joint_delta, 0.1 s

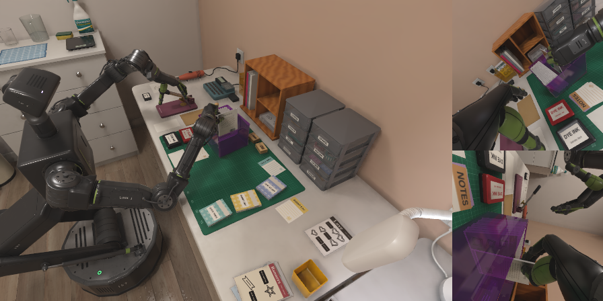R joints 65 18 -24 79 72 -67 -90, 669 -77 155, 85 24 -47, -22 97 10, 0, tips 15 40 123, 24 50 125, 6 51 125, -10 43 56, -22 42 51. L joints 109 26 -71 93 75 -102 63, 505 75 211, 0 0 -100, -100 0 0, 96, tips 15 12 123, 21 -106 124, 4 -106 125, -13 -107 122, -28 -104 102. Torso joints 154. Camera 299 -893 802, 32 65 -69, 90 -44 -1

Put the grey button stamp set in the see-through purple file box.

R477501499506499513488500t505533482i493478488m498479486r500500500l500500500
